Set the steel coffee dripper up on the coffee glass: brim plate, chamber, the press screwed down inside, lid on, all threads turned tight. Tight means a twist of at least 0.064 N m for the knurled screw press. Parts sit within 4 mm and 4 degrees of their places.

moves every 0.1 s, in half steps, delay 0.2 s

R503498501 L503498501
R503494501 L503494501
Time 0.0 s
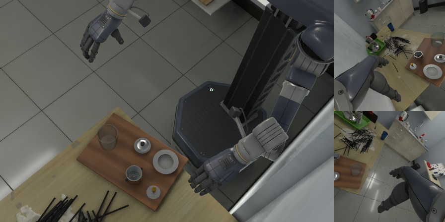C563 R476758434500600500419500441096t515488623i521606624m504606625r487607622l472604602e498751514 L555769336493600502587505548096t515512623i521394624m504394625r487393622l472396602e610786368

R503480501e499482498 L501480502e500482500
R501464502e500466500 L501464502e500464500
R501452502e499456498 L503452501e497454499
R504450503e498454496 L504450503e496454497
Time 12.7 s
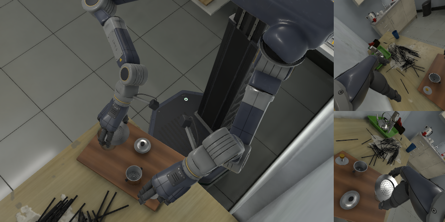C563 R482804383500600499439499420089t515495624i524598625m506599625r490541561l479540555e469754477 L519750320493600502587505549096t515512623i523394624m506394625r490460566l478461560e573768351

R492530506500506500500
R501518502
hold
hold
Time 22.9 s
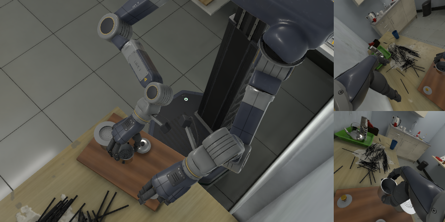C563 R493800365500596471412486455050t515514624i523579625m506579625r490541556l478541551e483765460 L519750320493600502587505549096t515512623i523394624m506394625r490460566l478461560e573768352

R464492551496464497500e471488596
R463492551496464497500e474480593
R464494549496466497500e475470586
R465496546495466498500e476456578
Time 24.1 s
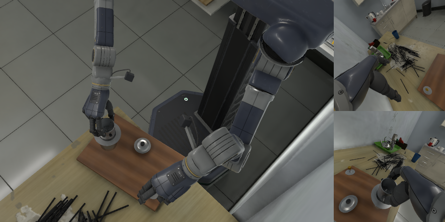C563 R476801386522593470455482412050t516514624i523579625m506579625r490543556l478542551e468748503 L519750320493600502587505549096t515512623i523394624m506394625r490460566l478461560e573768352

hold
hold
hold
R504500500
hold
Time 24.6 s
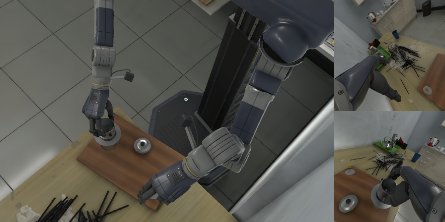C563 R476801387522593470455482412050t516514624i523579625m506579626r490543556l478542551e468748503 L519750320493600502587505549096t515512623i523394624m506394625r490460566l478461560e573768352

hold
hold
R503508501503500501500
R503516501504500503500
R501518502504500503500
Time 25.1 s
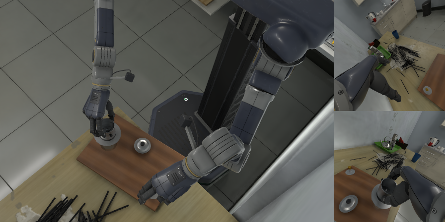C563 R477802386522593470455482412050t516514624i523579625m506579626r490543556l478542551e468749503 L519750320493600502587505549096t515512623i523394624m506394625r490460566l478461560e573768352

R501514502
R501508502
hold
hold
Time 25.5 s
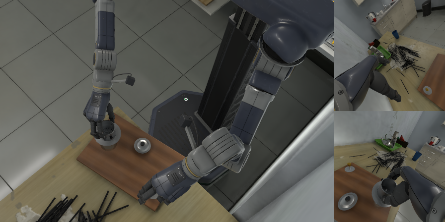C563 R477806386521594472455484412050t515514624i523579625m506579626r490543556l478542551e468750501 L519750320493600502587505549096t515512623i523394624m506394625r490460566l478461560e573768352

Rt500512499i500495500m500494499
Rt500504500i500498500m500498500
Rt500499500i500501500m500501500
Rt500498500i500502500m500502500
Rt500497500i500503500m500503500
Rt500496500i500504500m500504500
Rt500491500i500510500m500511500r500498504l501498503
Rm500509500r500499504l500499503
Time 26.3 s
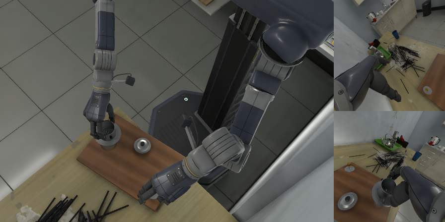C563 R477806386521594472455484412056t515511625i524582626m506582626r490543556l478542551e468750501 L519750320493600502587505549096t515512623i523394624m506394625r490460566l478461560e573768352

Rr500498507l501498505
Rl500499503
R503496501r500500504
R503478501r500500502l500500502
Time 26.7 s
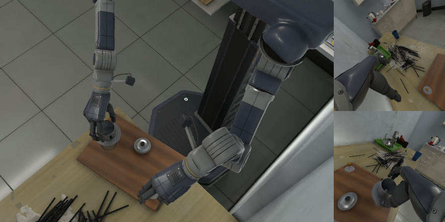C563 R477806386521594472455484412074t515502625i524591626m506591626r490540562l479540556e468750501 L519750320493600502587505549096t515512623i523394624m506394625r490460566l478461560e573768352

R503454501500498500500r500500502e485468496
R504434498500490504500r500500502e473440491
R509428491503482510500r500500502l500500502e470426479
R527460474504474513500e476442454
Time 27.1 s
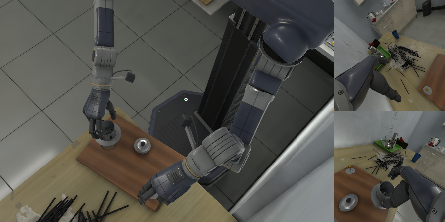C563 R477799386521594473457484411074t515502625i524591626m506591626r490540565l478540558e467747501 L519750320493600502587505549096t515512623i523394624m506394625r490460566l478461560e573768352

R546500453503470516500e486472429
R556528442505468515500l501499501
R560540435505468515500
R563544434504468513500
